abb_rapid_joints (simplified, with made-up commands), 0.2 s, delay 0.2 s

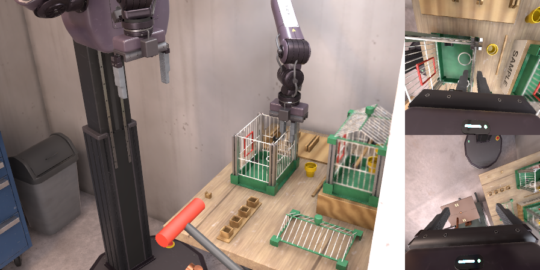R joints 132 45 -117 122 -78 26 163, 405 -182 479, 0 0 -100, 0 100 0, 110. L joints 78 56 -117 91 -53 -7 49, 436 326 153, 0 0 -100, 97 26 0, 20. Torso joints 935. Base. Camera 1231 -745 863, -66 59 -47, 68 73 -4
T_ROB_R: MoveAbsJ [132.2,45.2,-117.5,122.0,-78.3,26.4,162.5], v10, fine, tool0;
T_ROB_R: g_MoveTo 110.0;
T_ROB_L: MoveAbsJ [78.1,56.0,-116.7,90.8,-53.0,-7.3,48.9], v10, fine, tool0;
T_ROB_L: g_MoveTo 19.9;
Set_torso [934.8];
Set_base [0.0,0.0,0.0];

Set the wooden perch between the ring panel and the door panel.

T_ROB_R: MoveAbsJ [132.3,45.2,-117.4,122.1,-78.3,26.3,162.5], v10, fine, tool0;
T_ROB_L: MoveAbsJ [81.3,58.5,-115.4,94.6,-57.2,-7.1,48.9], v150, fine, tool0;
Set_base [-0.1,-0.1,0.0];
